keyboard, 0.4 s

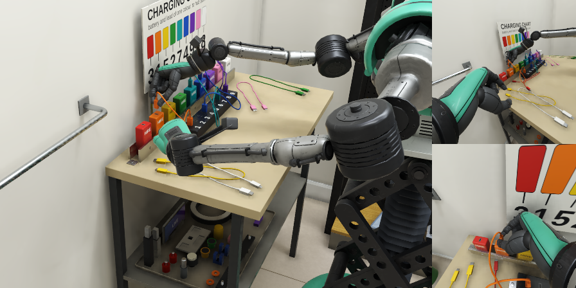R -141 615 1306, -35 78 -52, -87 -7 48, 1, tips 17 35 125, 16 58 126, 6 45 62, -10 43 56, -22 42 50. L -40 582 992, 20 78 59, 53 42 -73, 14, tips 15 -26 124, 15 -67 126, 6 -44 74, -10 -40 66, -21 -39 60. Base. Camera 744, 2 50 87, 100 -4 0

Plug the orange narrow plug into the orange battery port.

R> f9 i1 q4 j2 x1 thumb -2 1 1
